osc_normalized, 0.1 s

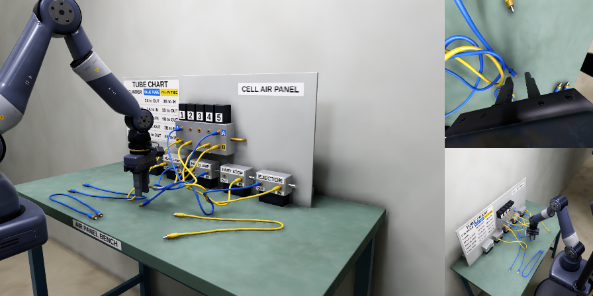R 446 -95 61, -1 1 -100, -95 -32 1, 28. Base. Camera -158 -898 390, 77 61 -20, 62 -78 -1

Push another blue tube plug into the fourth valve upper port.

[0.019, 0.009, -0.001, 0.000, 0.000, 0.000, 0.50, 0.000, 0.000, 0.000]
